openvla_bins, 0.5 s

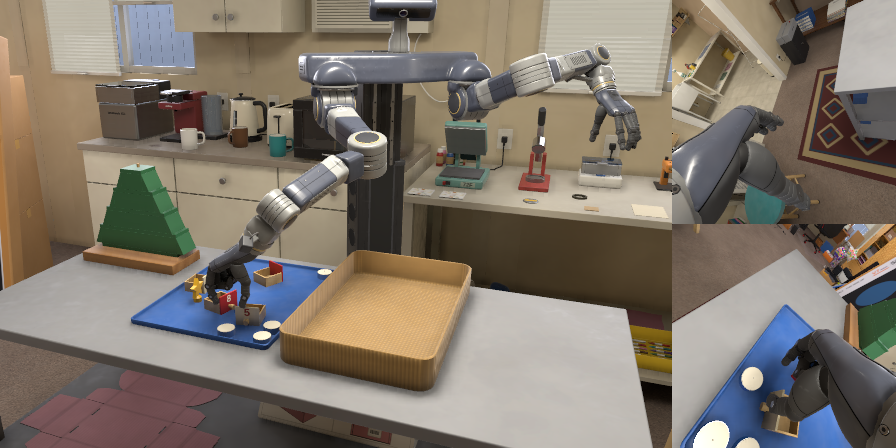R -230 164 1268, 0 95 32, -96 -9 25, 29, tips 15 16 124, 15 77 125, 6 44 74, -10 40 66, -22 39 60. L 735 -222 1599, 0 95 32, -32 -30 90, 96, tips 15 12 123, 21 -106 124, 4 -106 125, -13 -107 122, -28 -104 102. Base. Camera 629, 0 -95 -32

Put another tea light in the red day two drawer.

124 135 115 128 121 127 78 128 128 128 128 128 128 128 128 128 128 128 128 128 128 128 128 128 128 128 128 128 255 128 128 128 128 128 128 128 128 128 128 128 128 128 128 128 128 128 128
